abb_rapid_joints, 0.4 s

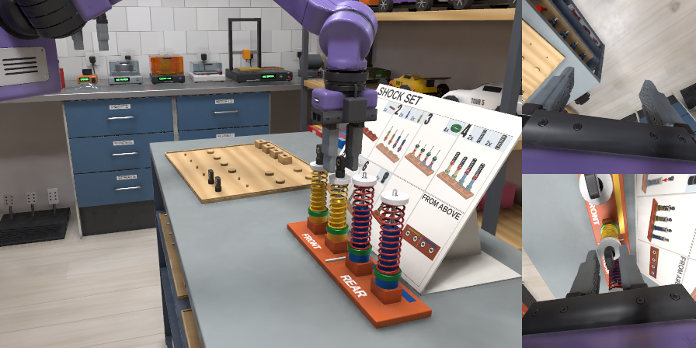R joints 122 30 -69 88 74 -68 49, 238 -706 994, 0 1 -100, 74 -67 -1, 30. L joints 155 13 23 102 -4 -72 49, 490 165 1153, 0 0 -100, 0 100 0, 94. Torso joints 838. Base. Camera -474 -966 1220, 82 48 -31, 50 -86 0
T_ROB_R: MoveAbsJ [121.6,30.4,-68.8,87.5,74.2,-68.1,48.6], vmax, fine, tool0;
T_ROB_R: g_MoveTo 30.1;
T_ROB_L: MoveAbsJ [155.0,13.3,23.0,101.8,-4.1,-72.0,48.5], vmax, fine, tool0;
T_ROB_L: g_MoveTo 94.0;
Set_torso [837.7];
Set_base [0.0,0.0,0.0];

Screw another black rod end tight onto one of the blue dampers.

T_ROB_R: MoveAbsJ [122.3,29.4,-70.1,87.8,74.2,-69.4,49.3], vmax, fine, tool0;
Set_base [-0.2,0.0,0.0];
